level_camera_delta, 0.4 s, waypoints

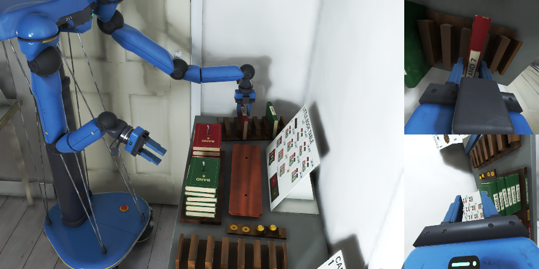R -136 914 1191, 84 42 -34, -40 91 14, 43. L 222 1096 1790, 0 100 0, -100 0 -7, 38. Base. Camera 1209, 1 57 82, 100 -2 0

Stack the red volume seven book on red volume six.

R500501500 L500499500501500499462 B500500500
